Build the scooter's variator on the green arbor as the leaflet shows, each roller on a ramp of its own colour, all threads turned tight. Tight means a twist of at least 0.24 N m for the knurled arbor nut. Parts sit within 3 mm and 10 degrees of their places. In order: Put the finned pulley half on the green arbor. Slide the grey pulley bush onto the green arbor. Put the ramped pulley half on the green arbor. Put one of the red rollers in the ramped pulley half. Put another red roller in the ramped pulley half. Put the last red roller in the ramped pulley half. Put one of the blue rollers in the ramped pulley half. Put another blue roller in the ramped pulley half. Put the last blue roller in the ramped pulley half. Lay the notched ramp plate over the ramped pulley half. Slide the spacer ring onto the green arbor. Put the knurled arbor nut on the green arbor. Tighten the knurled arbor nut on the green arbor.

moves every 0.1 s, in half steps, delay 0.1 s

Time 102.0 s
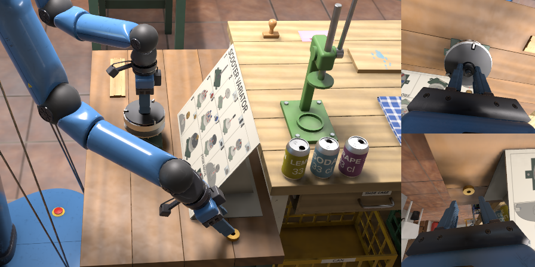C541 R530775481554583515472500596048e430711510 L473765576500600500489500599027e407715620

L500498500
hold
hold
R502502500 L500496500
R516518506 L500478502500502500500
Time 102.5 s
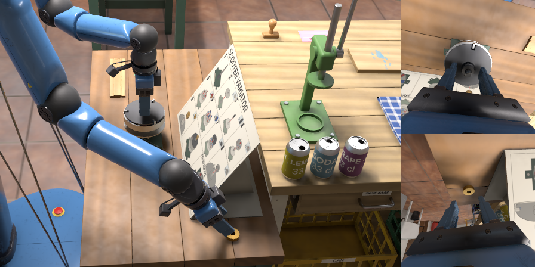C541 R530776481554583515472500596048e430711510 L473765575500600500489500599052e407715620

R530534514 L498458510
R526536512 L492456538500506500500
R516530506 L486468572500510500500
R510526506500500498500 L482490600500512500500
R508524506 L478508616502516500500
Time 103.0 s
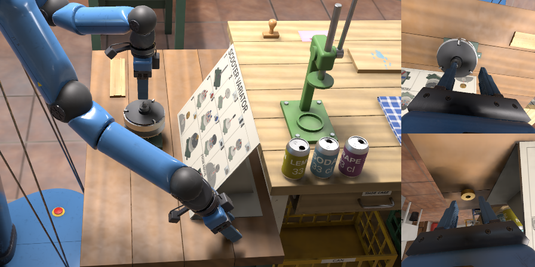C541 R536784483554583516472500596048e437707508 L471756586500600499495501600052e404716623

R504522504 L476522622502520500500
R500520500 L476530620500520500500
R500512498 L478534620502520500500
L478536618502520500500
L478538618502518500500
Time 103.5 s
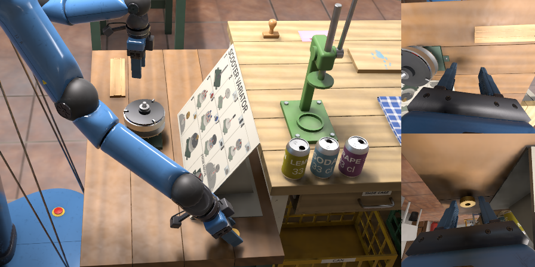C541 R537789483554582516472500596048e441704506 L465763619500600499513501599052e389719634

L478538616502516500500
L480534596502512500500
L484526574502510500500
L490518550
L496512528502502500500
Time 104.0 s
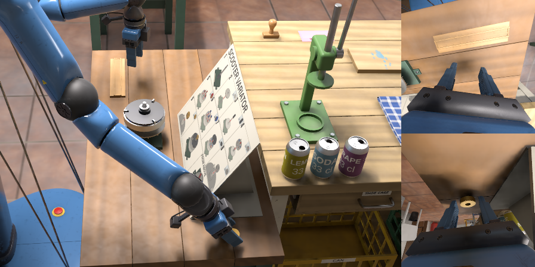C541 R536789483554582516472500596048e441704506 L460772644500600499525501597052e381719636

L498506512
hold
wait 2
R500500500500500500460
R500500500500500500460
R500498500500500500460
